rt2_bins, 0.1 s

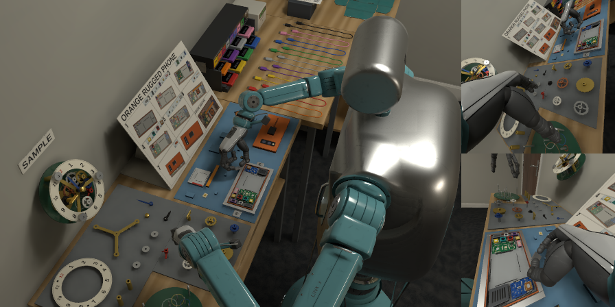R 442 -105 37, -37 34 -86, 68 74 0, 7, tips 18 31 107, 18 62 108, 6 44 65. L 422 302 150, 0 0 -100, -77 64 0, 96, tips 15 12 123, 21 -106 124, 4 -106 125. Base. Camera 88 891 1253, 24 -64 -73, -94 -34 -1

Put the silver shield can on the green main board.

0 122 133 128 123 122 139 255 128 128 128 128 128 128 128 128 128 128 128 128 128 128 128 0 128 128 128 128 128 128 128 128 128 128 128 128
